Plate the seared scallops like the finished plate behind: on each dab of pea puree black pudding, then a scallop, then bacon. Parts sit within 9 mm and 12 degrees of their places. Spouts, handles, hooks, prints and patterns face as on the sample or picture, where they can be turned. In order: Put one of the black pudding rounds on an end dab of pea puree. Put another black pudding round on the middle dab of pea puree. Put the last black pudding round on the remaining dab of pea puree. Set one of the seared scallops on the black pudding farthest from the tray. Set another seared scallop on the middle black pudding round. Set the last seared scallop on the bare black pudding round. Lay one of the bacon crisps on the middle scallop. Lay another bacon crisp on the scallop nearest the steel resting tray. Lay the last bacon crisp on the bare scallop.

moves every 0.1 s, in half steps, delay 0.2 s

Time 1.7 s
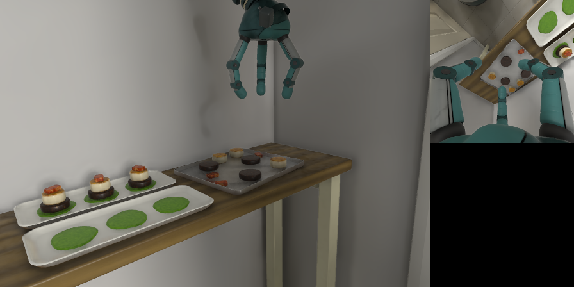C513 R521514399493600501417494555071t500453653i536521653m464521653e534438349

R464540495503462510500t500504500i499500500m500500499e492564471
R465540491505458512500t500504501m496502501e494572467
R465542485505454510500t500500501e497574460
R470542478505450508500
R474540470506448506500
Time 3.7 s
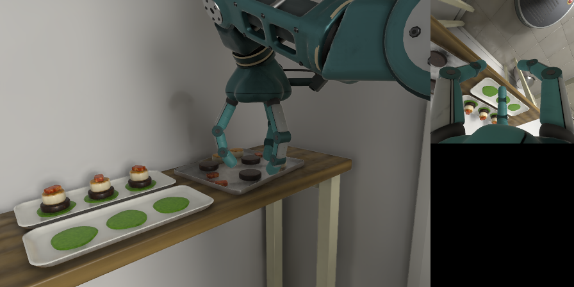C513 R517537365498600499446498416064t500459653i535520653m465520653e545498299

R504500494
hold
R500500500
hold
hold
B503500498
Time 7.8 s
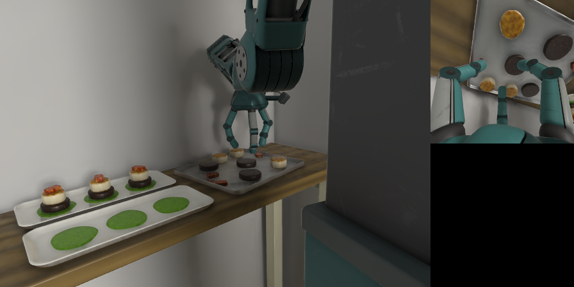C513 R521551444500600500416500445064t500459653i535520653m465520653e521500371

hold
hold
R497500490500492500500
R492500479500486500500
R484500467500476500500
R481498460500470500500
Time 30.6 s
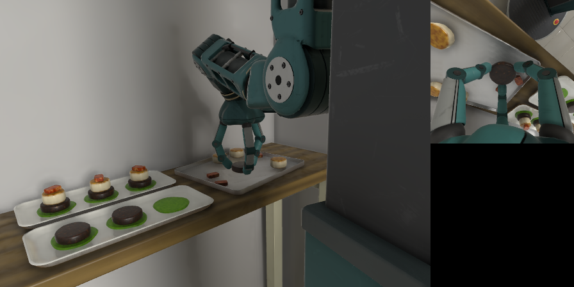C513 R510552409500600500427500432046t500469652i528516653m473516652e529505340

R417500432498468500500
R417500434498468502500
R419502436498468502500
R424502438498472502500
R432500447498478502500
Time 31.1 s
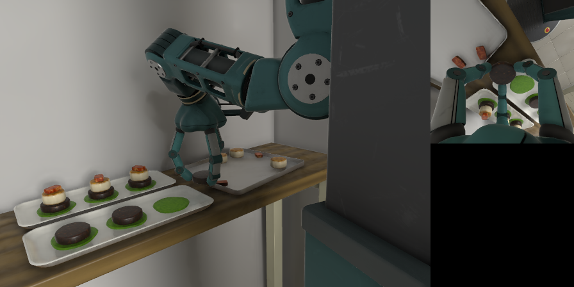C513 R488552391501600501450501413046t500469652i528516653m473516652e532505339

R449500460498486502500
R468500476500490502500
R485500489
hold
R498500500498500500500
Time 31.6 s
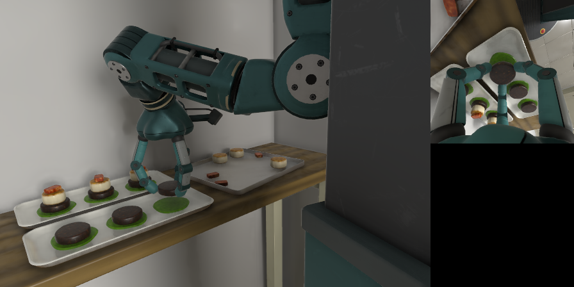C513 R476552382500600501462501408046t500469652i528516652m473516652e530505341

hold
hold
hold
R502508500
R502516500
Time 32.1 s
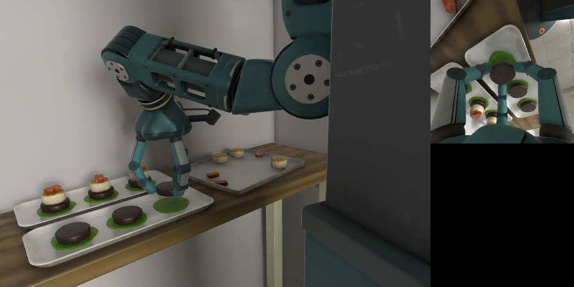C513 R476552382500600500462500408046t500470652i528516652m473515652e530505341

R502520500
R502520500
R500518502
R500514500
hold
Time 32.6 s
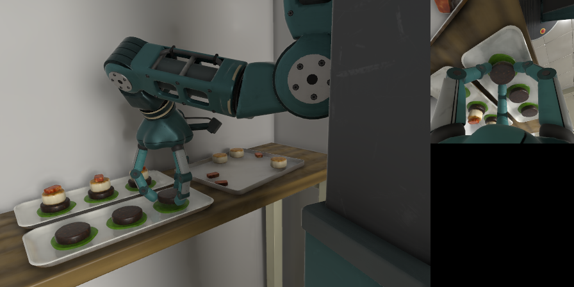C513 R476557382500600500462500408045t500470652i528516652m473515652e530505341

R500502500
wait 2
Rt500502500m503499499
Rt500501500i499499500m501500500
Rt500499500i501500500m499500500
Rt500499500i501501500m499501500
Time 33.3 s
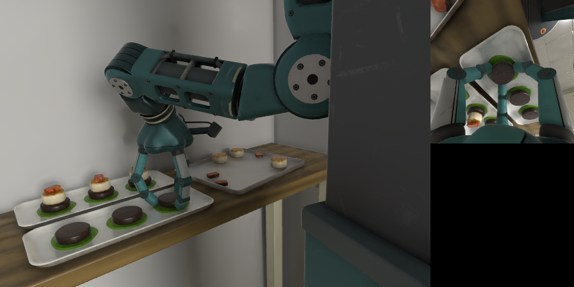C513 R476558382500600500462500408045t500470652i528516652m473515652e530505341

Rt500498500i502501500m498501500
R500496500t500497500i502501500m498501500
R500486500t500494500i505503500m495503500
R502474504i504502500
R510468529t500496500
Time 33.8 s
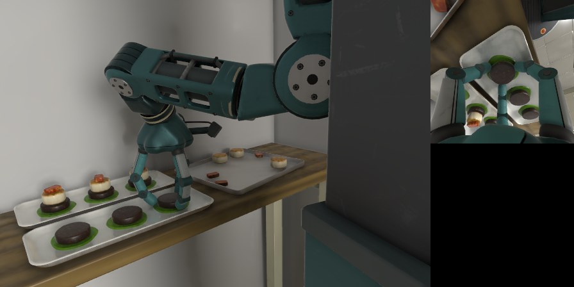C513 R476558382500600500462500408051t500466653i530517653m471517653e530505341

R522470556500498500500
R532482581500496500500
R537492599500496500500
R538500605500496500500
R540500605502494500500
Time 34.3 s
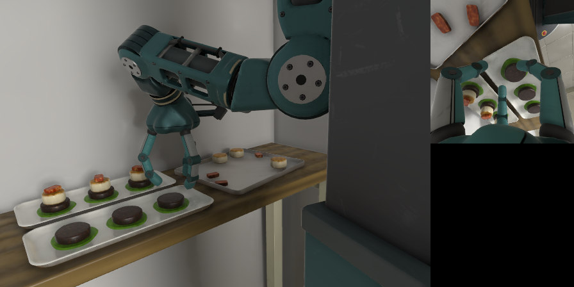C513 R481551395500600499463499407060t500461653i534519653m467519653e527505342

R540500605502494498500
R540500605502494498500
R538500607502494500500
R538500605502494500500
R537500599
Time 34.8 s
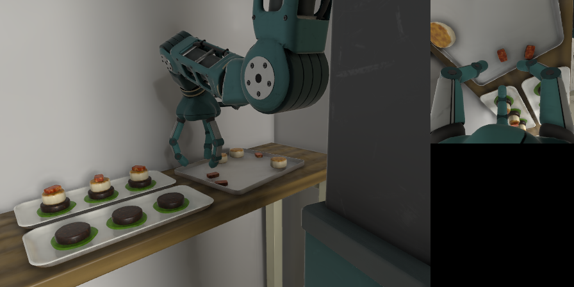C513 R492551424500600499468499405060t500461653i534519653m467519653e521504354

R534502587502498500500
R523504564502498500500
R513506539
R507502519
hold
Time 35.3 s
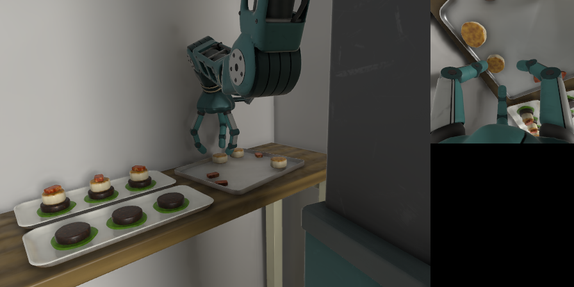C513 R501552446500600499471499404060t500461653i534519653m467519653e518500368

R500500500
hold
hold
hold
R500508500
R500518500
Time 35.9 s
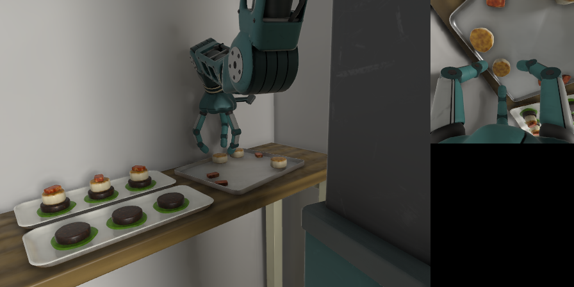C513 R501552447500600500471500404060t500461653i534519653m467519653e518500369

R500524500
R500524500
R500520500
R500514500
R500506500
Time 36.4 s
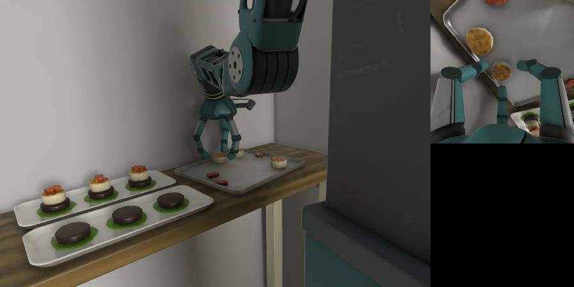C513 R501557447500600500471500404060t500461653i534519653m467519653e518500369

hold
hold
R500500500t500505500i495497500m505497500
hold
Rt500505500i495497500
Rt500505500i495497500m505497500
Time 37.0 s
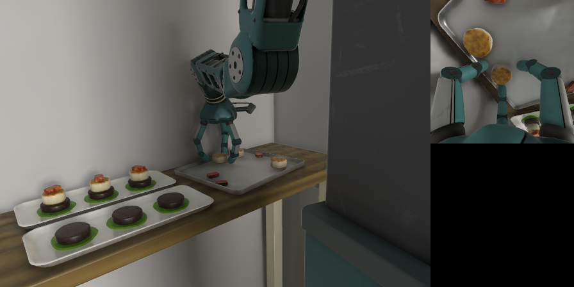C513 R501558448500600500471500404055t500464653i531518653m469518653e518500368

Rt500505500i495497500
Rt500505500i495497500m505497500
Rt500505500i495497500m505497500
Rt500505500i495497500m505497500
Rt500501500i495497500m501500500
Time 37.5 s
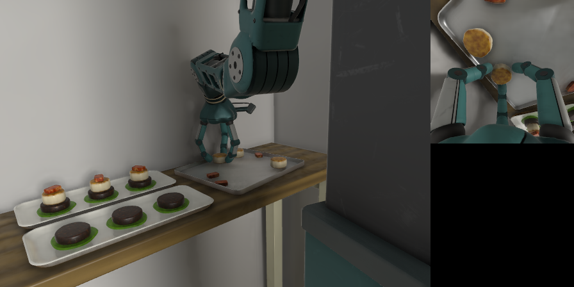C513 R501558448500600500471500404039t500472653i524514653m476514653e518500368

Rt500502499i497498499m503498499
Rt500504498i495497497m506497497
Ri496498497
Ri496498498
hold
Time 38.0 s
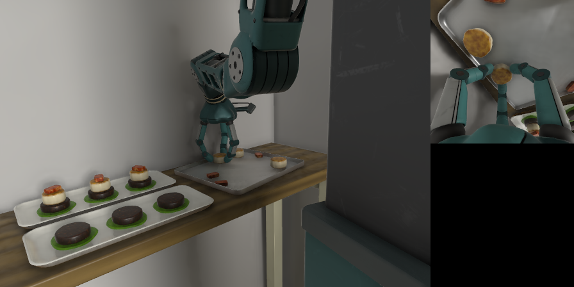C513 R501558448500600500471500404035t500473652i521512652m477513652e518500368

hold
R500486500m504497499
R500470498500498500500
R495448492
R488434479500496500500
R470444452500494500500
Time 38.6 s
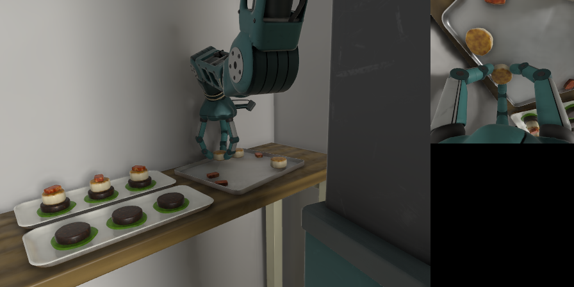C513 R501554447500600500472500404035t500474652i521512652m477513653e518500368

R452466424500492500500
R443484409498492498500
R439496407498492500500
R439500407498490500500
R441502407498490500500
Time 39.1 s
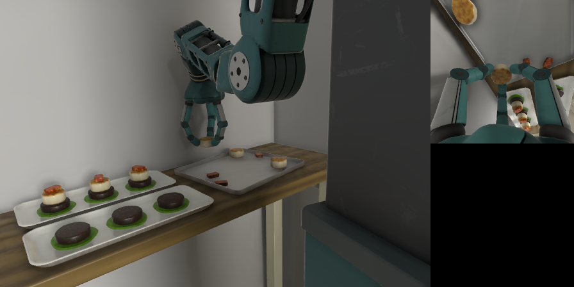C513 R490544430500600501477501403035t500474652i521512652m477513653e519503357

R441502407498490500500
R441502405500490502500
R439500405500490502500
R439500405498490500500
R439500407498490500500
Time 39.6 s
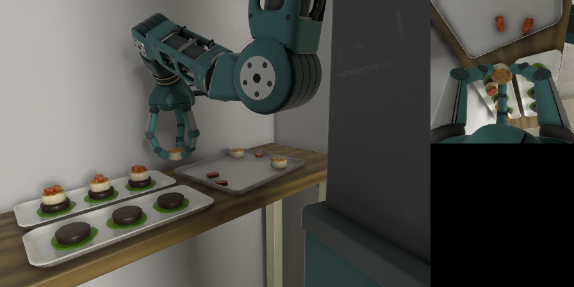C513 R474544405500600501487501401035t500474652i521512652m477513653e521505347

R439500407498490500500
R439500407498490500500m505496498
R439500407498490502500
R439500407498490502500
R441502409498492500500
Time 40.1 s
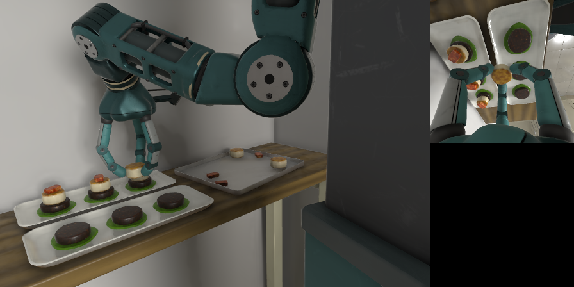C513 R458544380501600501496501400035t500474652i521512652m477513653e517504344

R444506416498492500500
R451510426498494500500
R468518449498496500500
R484522475
R495516492498498502500
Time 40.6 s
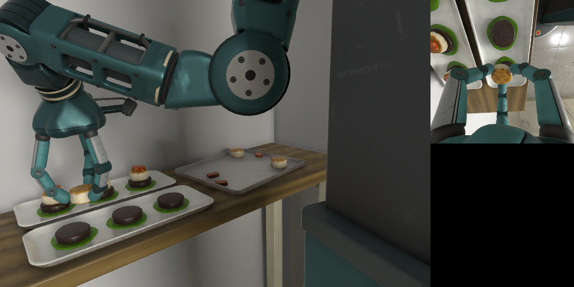C513 R443545358500600501503501400035t500474652i521512652m477513653e508503341

R498506500
hold
Ri497498499m504496498
hold
Rm504496498
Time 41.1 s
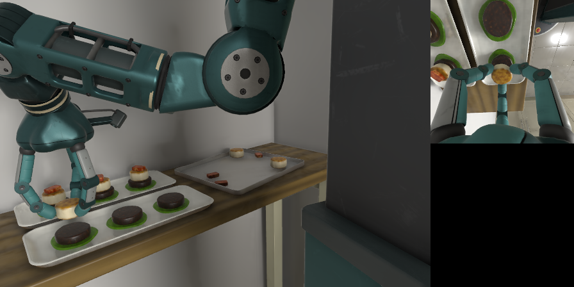C513 R442548356500600500504500400035t500474652i521512652m477513653e508503341

R500500500
Rm504496498
R500502500m504496498
R500514500m504496498
R500526500m504496498
R500526502m504496498
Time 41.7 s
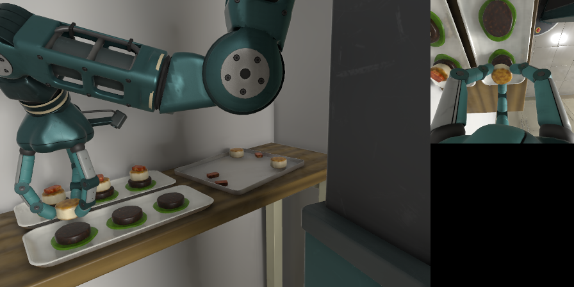C513 R442550356500600500504500400035t500474652i522512652m478513652e508503341

R500520502m504496498
R500512500m504496498
Rm504496498
R500500500m504496499
Rm504496499
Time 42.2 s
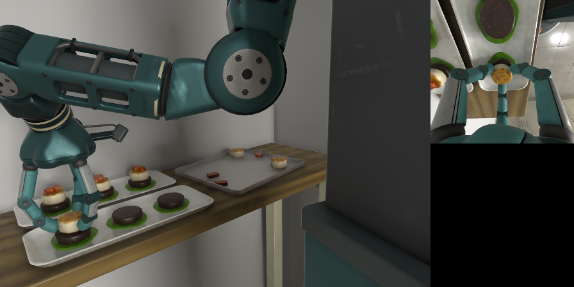C513 R442554356500600500504500400035t500474652i522512652m478513652e508503341

Rt500503499i498498499m503497499
Rt500501500i499499500m501499499
Rt500499500i501500500m500500499
Rt500498500i501501500m499501500
Rt500498500i502501500m498501500
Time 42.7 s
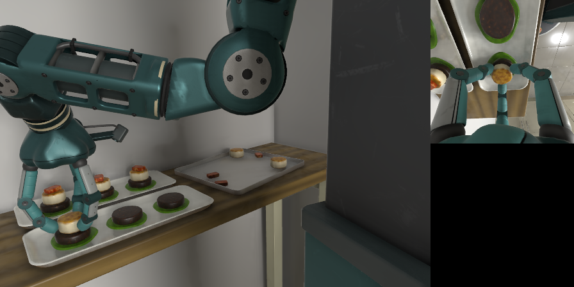C513 R442554356500600500504500400036t500473653i522513653m477513652e508503341

R500498500t500498500i502501500m498501500
R500496500t500495500i506503500m495503500
R500488500t500495500i506504500m495503500
R504476502t500496500
R519468515500504500500
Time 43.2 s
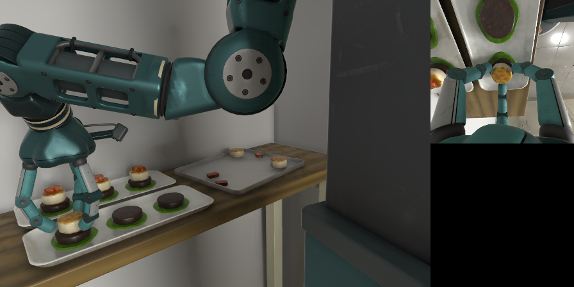C513 R442553356500600500504500400048t500467653i527516653m472516652e508503341

R540468533500510500500
R563480549500516498500
R580492562500520498500
R585498569500522500500
R585500569500524500500
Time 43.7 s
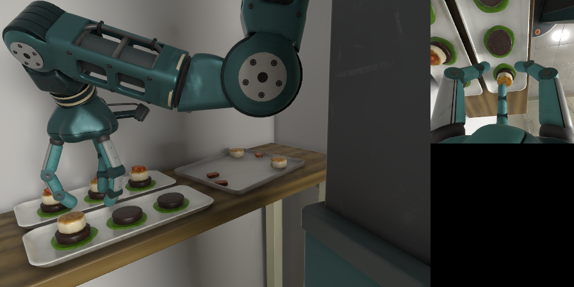C513 R454547366500600500493500400052t500466653i530517653m470517653e517504343

R585500567502526500500
R585500567502526498500
R583500566500526498500
R583500568500528498500
R585500569502528498500
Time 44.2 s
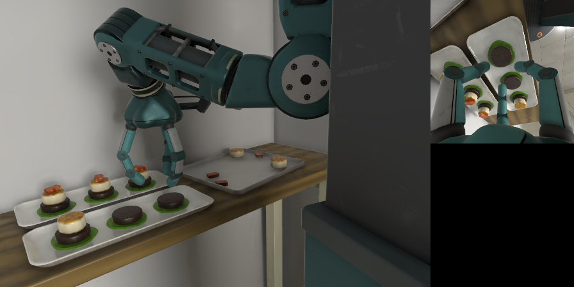C513 R477547384500600499470499405052t500466653i530517653m470517653e530505341

R585502569502528498500
R583500566502528500500
R583500568502528500500
R583500568502528498500
R585500571502528498500
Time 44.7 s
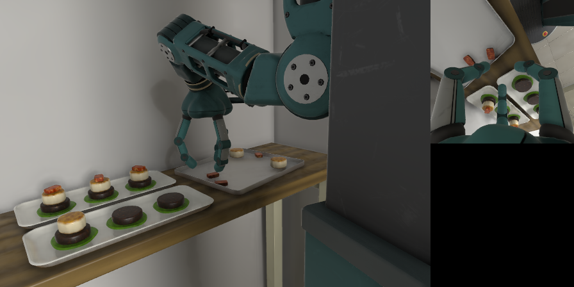C513 R500547402499600499446499416052t500466653i530517653m470517653e531505338

R585500571502526498500
R583500570500526498500
R583500570500524498500
R583502570502522498500
R577508564502520498500
